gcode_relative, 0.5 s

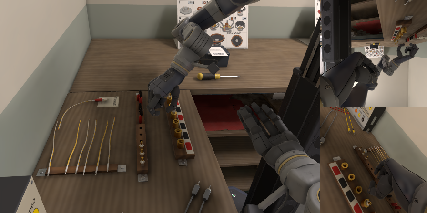R 358 -39 69, 6 3 -100, 90 44 7, 12, tips 17 28 106, 17 66 108, 7 44 74, -10 40 66, -21 39 59. L 210 148 193, 34 -82 46, 48 57 66, 0, tips 15 -42 123, 21 -51 125, 4 -49 124, -12 -51 122, -27 -53 109. Base. Camera 466 542 493, -14 -82 -56, -99 15 3

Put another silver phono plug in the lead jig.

T1 G91 G1 X64.9 Y73.0 Z-19.1 A0.1 B0.0 C0.8 S11.6
T2 G91 G1 X0.5 Y0.6 Z-0.2
